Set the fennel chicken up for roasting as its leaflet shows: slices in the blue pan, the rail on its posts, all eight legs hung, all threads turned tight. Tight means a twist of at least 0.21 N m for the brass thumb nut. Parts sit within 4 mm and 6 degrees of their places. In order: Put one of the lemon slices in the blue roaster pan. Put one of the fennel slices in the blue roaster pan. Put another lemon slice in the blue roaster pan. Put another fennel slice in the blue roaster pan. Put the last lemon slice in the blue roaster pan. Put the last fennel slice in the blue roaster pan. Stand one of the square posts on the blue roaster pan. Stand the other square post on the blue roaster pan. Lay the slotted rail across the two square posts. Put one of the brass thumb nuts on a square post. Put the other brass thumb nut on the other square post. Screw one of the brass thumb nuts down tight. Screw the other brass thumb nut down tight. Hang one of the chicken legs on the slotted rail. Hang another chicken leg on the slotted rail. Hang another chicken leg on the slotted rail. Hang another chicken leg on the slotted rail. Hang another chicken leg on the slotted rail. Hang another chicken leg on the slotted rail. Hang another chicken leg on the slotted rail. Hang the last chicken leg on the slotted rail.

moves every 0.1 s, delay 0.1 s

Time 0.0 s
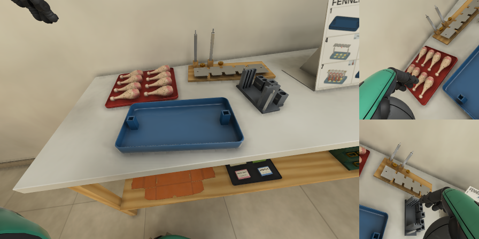C546 R532499314501600499526500596096t515488623i521606624m504606625r487607622l472604602e589484244 L441504305500600500474499403096t515512623i521394624m504394625r487393622l472396602e379512250 E516529

hold
E490500
E465500
E431500
E399500
E380500
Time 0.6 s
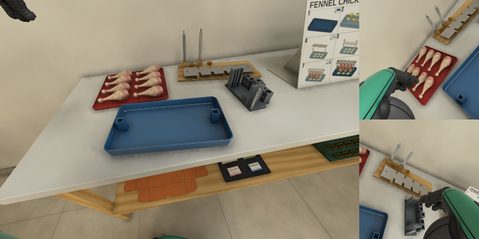C546 R523498317501600500516500599096t515488623i521606624m504606625r487607622l472604602e586483253 L433504298500600499485499401096t515512623i521394624m504394625r487393622l472396602e378511237 E510529

E379500
E397500
E430500
hold
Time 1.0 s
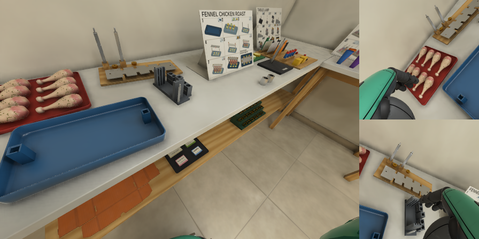C545 R480498316501600500471500596096t515488623i521606624m504606625r487607622l472604602e565483287 L408504259500600499530499405096t515512623i521394624m504394625r487393622l472396602e385511180 E482529

hold
hold
hold
hold
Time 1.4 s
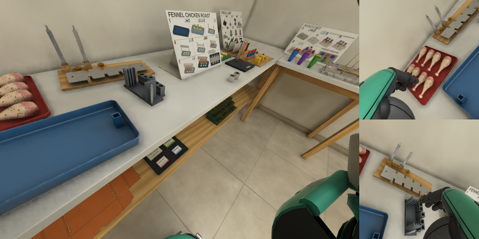C544 R468499313501600500459500591096t515488623i521606624m504606625r487607622l472604602e557484294 L404504247500600499542499409096t515512623i521394624m504394625r487393622l472396602e392512166 E475529

hold
R500499500 L500499500
R501494498e498500502 L501495499e502494497
R502485497501500500500e497496503 L501486497501500500500e505484492
R502476496e496489502 L502477496e508472487
R501471497e496483499 L502471497501500501500e510464486
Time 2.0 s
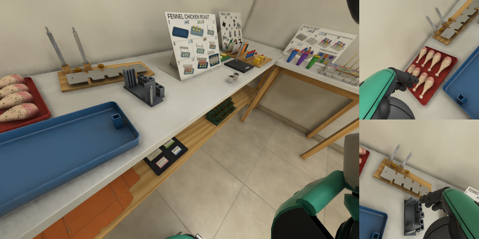C544 R468498313501600500459500591096t515488623i521606624m504606625r487607622l472604602e556485296 L404504247500600500542500409096t515512623i521394624m504394625r487393622l472396602e392511165 E475529

R500473498e496482498 L501472498e510463488
R500478501e498483498 L500477500e508467489
R499481502e499483498 L499480502e507469490
R499481503e499482497 L499481503e507469491
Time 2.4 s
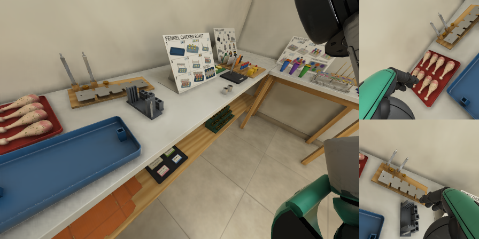C541 R465499318501600501458499591096t515488623i521606624m504606625r487607622l472604602e551491301 L401505252499600500542501409096t515512623i521394624m504394625r487393622l472396602e394509165 E475529

R499485502e500485498 L499484502e505472492
R499493502499500500500e500491501 L499492502499500499500e503480494
R499500502e500498502
hold
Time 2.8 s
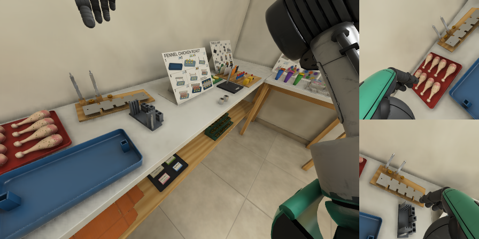C539 R463504323501600501458500591096t515488623i521606624m504606625r487607622l472604602e548495305 L399509256499600500543500410096t515512623i521394624m504394625r487393622l472396602e395508165 E475529

hold
hold
L501498499
E511502
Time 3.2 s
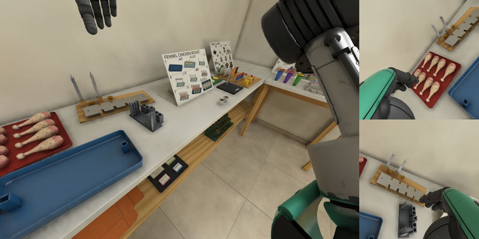C538 R462506324501600500458501591096t515488623i521606624m504606625r487607622l472604602e548497306 L399511257500600499543499410096t515512623i521394624m504394625r487393622l472396602e395509165 E475529

E536508
E566514
E588519
E589519
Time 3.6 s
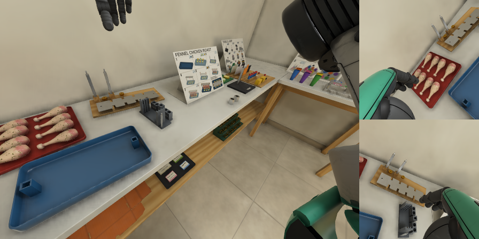C540 R473505328501600500468500595096t515488623i521606624m504606625r487607622l472604602e556496301 L403510269500600499533499406096t515512623i521394624m504394625r487393622l472396602e389508178 E481530

E567515
hold
hold
hold
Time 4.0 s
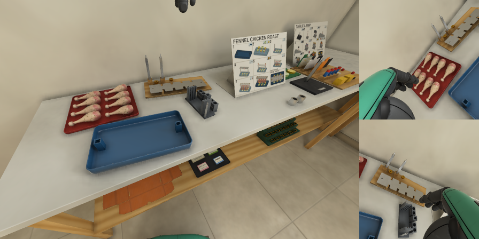C545 R505503333501600500498500600096t515488623i521606624m504606625r487607622l472604602e576494282 L421509297500600499503499400096t515512623i521394624m504394625r487393622l472396602e380506215 E499534

hold
hold
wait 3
Li501500500r500513502l500503502
Li502500500m501500500r501546492l502524507
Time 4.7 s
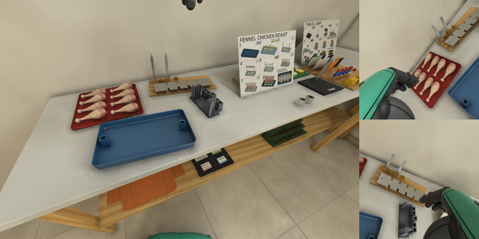C545 R507503333501600500500500600096t515488623i521606624m504606625r487607622l472604602e577494280 L422509299500600499501499400096t515512623i521394624m504394625r487393622l472396602e380506217 E500534

Li502500500m502500500r502561468l506556494
Lr502549450l507561465
Lr502521458l504538454
Ll501509465
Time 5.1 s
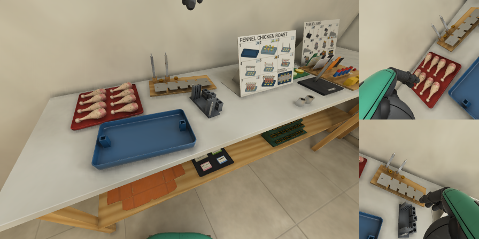C545 R507503333501600500500500600096t515488623i521606624m504606625r487607622l472604602e577494280 L422509299500600499501499400096t515512623i523394624m506394625r490459582l478460584e380506217 E500534

Ll500500488
Lr500500495l501499495
Lr500500498
Ri501500500r500487501l500497502 Lr500500498
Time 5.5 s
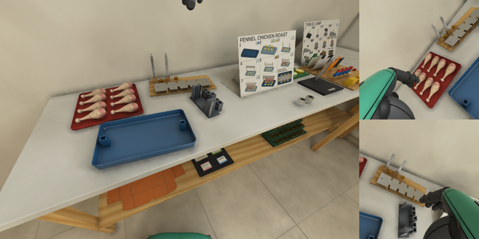C545 R507503333501600500500500600096t515488623i521606624m504606625r487607622l472604602e577494280 L422509299500600499501499400096t515512623i523394624m506394625r490460570l479462562e380506217 E500534

Ri502500500m501500500r500460494l502476507 Lr500500498
Ri502500500m502500500r502439468l506444494
Rm502500500r503449451l507439465
Rr502476453l504462454
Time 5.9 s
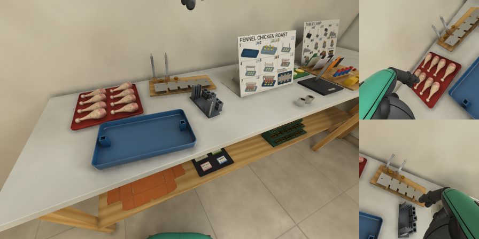C545 R507503333501600500500500600096t515488623i523605624m505606625r488552603l476561605e577494280 L422509299500600499501499400096t515512623i523394624m506394625r490460567l479461560e380506217 E500534

Rr501496474l501491465
Rl500500488
Rl501500498
Rl501500498 B500499500
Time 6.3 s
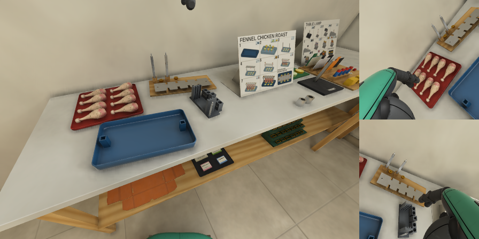C545 R507503333501600500500500600096t515488623i523606624m506606625r490540567l478538562e577494280 L422509299500600499501499400096t515512623i523394624m506394625r490460566l479461560e380506217 E500534

Rl501500498 B501495501
B503491502
Rl500501499 B504486503
B505481504
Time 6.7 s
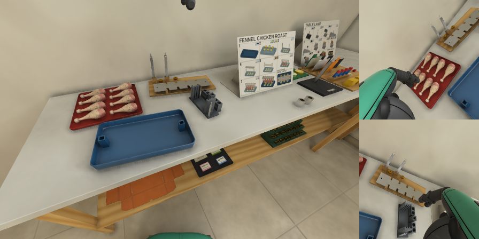C545 R507503333501600500500500600096t515488623i523606624m506606625r490540566l479538561e578494281 L422509299500600499501499400096t515512623i523394624m506394625r490460566l479461560e380506218 E500534

B506476505
B508473506
B509469506
B510464507
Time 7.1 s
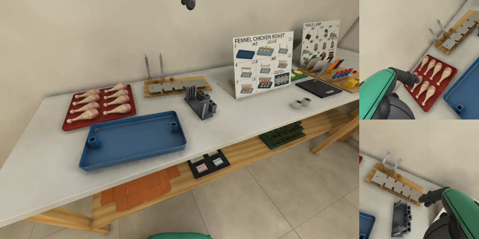C545 R507503333501600500500500600096t515488623i523606624m506606625r490540566l479539560e576494280 L422509299500600499501499400096t515512623i523394624m506394625r490460566l479461560e378506218 E500534

L501500501 B511460508
B512456509
B513452510
B515448511
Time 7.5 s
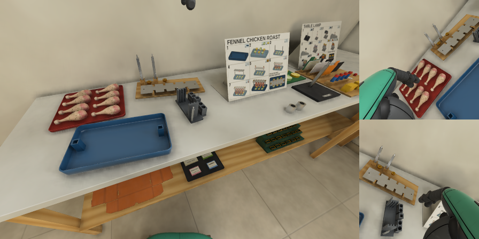C545 R507503333501600500500500600096t515488623i523606624m506606625r490540566l479539560e575494279 L422509299500600499501499400096t515512623i523394624m506394625r490460566l479461560e377506217 E500534

B516445511
B516442512
B517439512
B518436513
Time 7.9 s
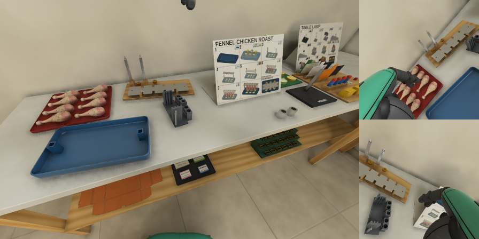C545 R507503333501600500500500600096t515488623i523606624m506606625r490540566l479539560e575494279 L422509299500600499501499400096t515512623i523394624m506394625r490460566l479461560e377506217 E500534

B519434514
B520432514
B520430514
B520428515
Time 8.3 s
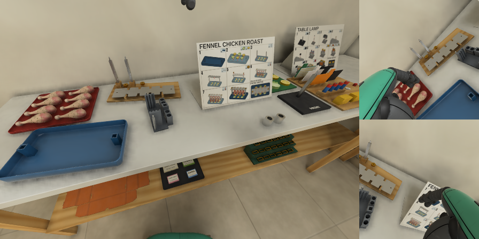C545 R507503333501600500500500600096t515488623i523606624m506606625r490540566l479539560e574494279 L422509299500600499501499400096t515512623i523394624m506394625r490460566l479461560e376506217 E500534

B521426516
B522425515
B522424515
B522424516
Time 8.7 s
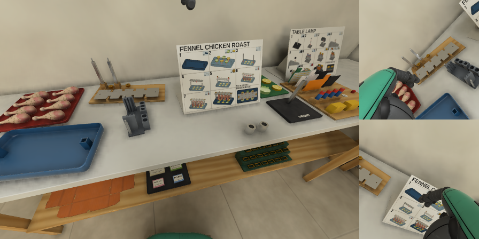C545 R507503333501600500500500600096t515488623i523606624m506606625r490540566l479539560e574494279 L422509299500600499501499400096t515512623i523394624m506394625r490460566l479461560e376506217 E500534

B522423516
B522423516
B522423516
B522424516
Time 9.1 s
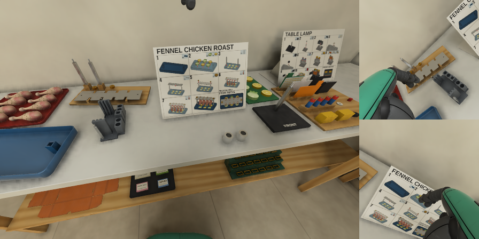C545 R507503333501600500500500600096t515488623i523606624m506606625r490540566l479539560e574494279 L422509299500600499501499400096t515512623i523394624m506394625r490460566l479461560e376506217 E500534

B521424515
B521425515
B521427515
B521429515
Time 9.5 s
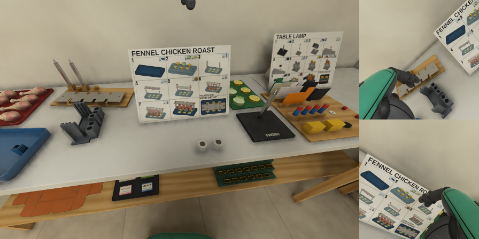C545 R507503333501600500500500600096t515488623i523606624m506606625r490540566l479539560e574494279 L422509299500600499501499400096t515512623i523394624m506394625r490460566l479461560e376506217 E500534

B520430514
B519432514
B518435513
B518437513
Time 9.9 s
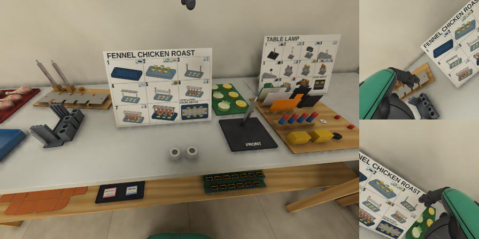C545 R507503333501600500500500600096t515488623i523606624m506606625r490540566l479539560e574494279 L422509299500600499501499400096t515512623i523394624m506394625r490460566l479461560e376506217 E500534

B517440512
B516443512
B515447511
B514450510
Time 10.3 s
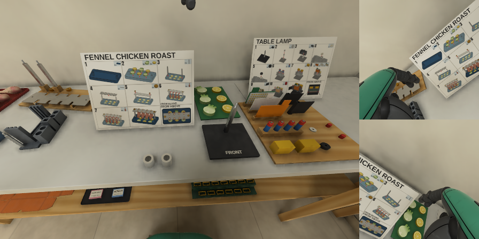C545 R507503333501600500500500600096t515488623i523606624m506606625r490540566l479539560e575494279 L422509299500600499501499400096t515512623i523394624m506394625r490460566l479461560e377506217 E500534

B513453509
B512457509
B511461508
B509466507
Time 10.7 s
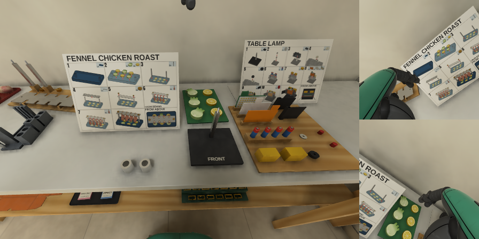C545 R507503333501600500500500600096t515488623i523606624m506606625r490540566l479539560e575494279 L422509299500600499501499400096t515512623i523394624m506394625r490460566l479461560e377506217 E500534

B508469506
B507474506
B506478505
B505483503
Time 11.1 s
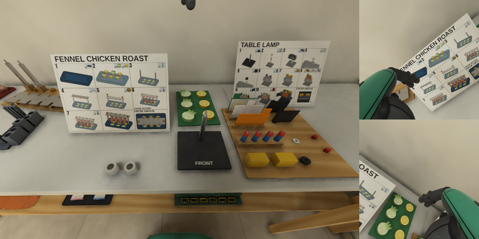C545 R507503333501600500500500600096t515488623i523606624m506606625r490540566l479539560e577494280 L422509299500600499501499400096t515512623i523394624m506394625r490460566l479461560e379506217 E500534

B504487502
B502492502
hold
hold
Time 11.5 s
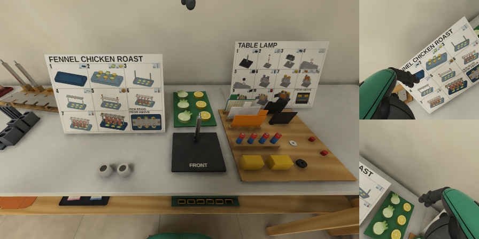C545 R507503333501600499500501600096t515488623i523606624m506606625r490540566l479539560e577494280 L422509299500600499501499400096t515512623i523394624m506394625r490460566l479461560e379506217 E500534

hold
hold
hold
hold
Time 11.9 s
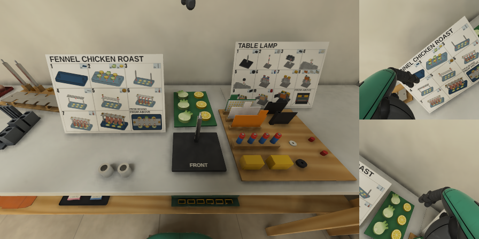C545 R507503333501600500500500600096t515488623i523606624m506606625r490540566l479539560e578494280 L422509299500600499501499400096t515512623i523394624m506394625r490460566l479461560e380506217 E500534

hold
hold
hold
L499501500
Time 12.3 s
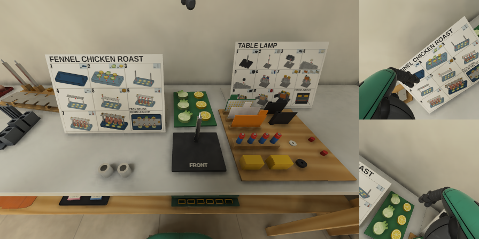C545 R507503333501600500500500600096t515488623i523606624m506606625r490540566l479539560e578494280 L422509299500600499501499400096t515512623i523394624m506394625r490460566l479461560e380506218 E500534

L496503502500500499500
L492507504500500497500e496511501
L488511507500501496500e494516501
L486516509501502495500e493522504
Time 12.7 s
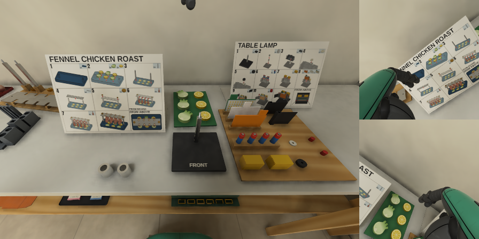C545 R507503332501600500500500600096t515488623i523606624m506606625r490540566l479539560e577494280 L420511300503600499501499400096t515512623i523394624m506394625r490460566l479461560e379509218 E500534

L487520512501503494500e492527507
L490525516500504493500e492531511
L496529519500506493500e494532516
L504532522500509494500e495533521
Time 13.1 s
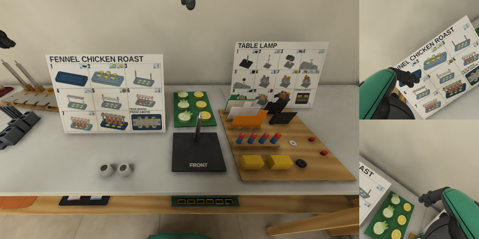C545 R507503333501600500500500600096t515488623i523606624m506606625r490540566l479539560e578494280 L416518305510599499497500400096t515512623i523394624m506394625r490460566l479461560e375520221 E500534

L513532525500511496500e497534527
L523532527501513497500e501531533
L533530527501515499500e505525536
L541528526502517501500e508521538
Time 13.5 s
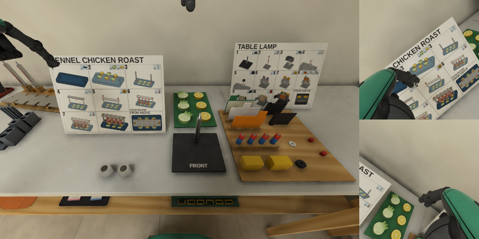C545 R507503333501600500500500600096t515488623i523606624m506606625r490540566l479539560e578494280 L422534316517598497479501402096t515512623i523394624m506394625r490460566l479461560e375533231 E500534

L547522524502517502500e511514539
L549521520502517504500e513509538
L549516515503517506500e513504534
L546514511504516506500e514500531
